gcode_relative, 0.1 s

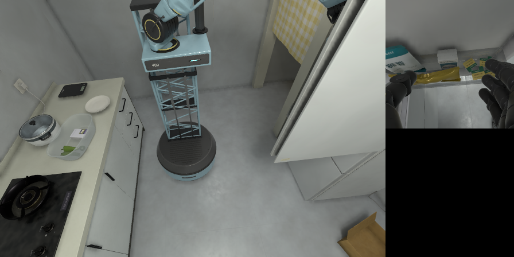R 429 745 479, 68 0 -74, -11 -99 -10, 115, tips 0 -70 176, 30 68 178, 0 68 178, -30 68 178. Camera 1026 102 976, -62 -1 -78, 9 99 -8

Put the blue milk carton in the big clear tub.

G91 G1 X6.9 Y1.0 Z-9.4 A0.0 B0.0 C0.0 S109.0
M100 (thumb) 0.0 3.6 0.1
M100 (index) 0.0 -2.7 0.0
M100 (middle) 0.0 -2.7 0.0
M100 (ring) 0.0 -2.7 0.0
